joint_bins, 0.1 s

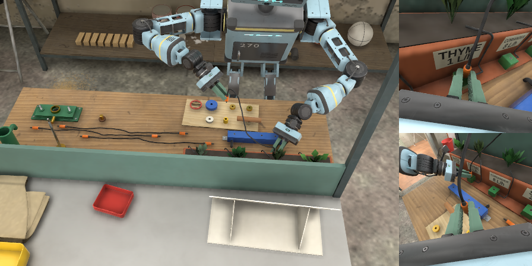R joints 129 69 -95 125 -88 31 4, 512 -168 193, 50 70 -50, 81 -58 0, 12. L joints 108 31 -93 87 -139 30 47, 696 50 52, 70 -51 -50, -59 -81 0, 12. Torso joints 376. Base. Camera 1725 -199 1398, -64 -4 -77, -6 100 -1

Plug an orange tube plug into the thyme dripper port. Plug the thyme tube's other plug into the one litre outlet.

128 129 128 129 128 128 128 0 129 129 128 130 125 127 131 60 128 128 128 128
